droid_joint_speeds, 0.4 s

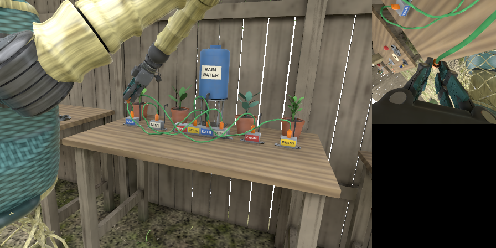R joints 130 26 51 118 -24 -33 76, 573 102 220, -17 60 -78, -57 -71 -42, 17. Torso joints 615. Camera -117 -751 377, 76 60 -25, 62 -78 3

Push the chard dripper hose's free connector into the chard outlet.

[0.22, -0.18, -0.18, -0.24, -0.33, -0.02, -0.18, 1.00, 0.002]
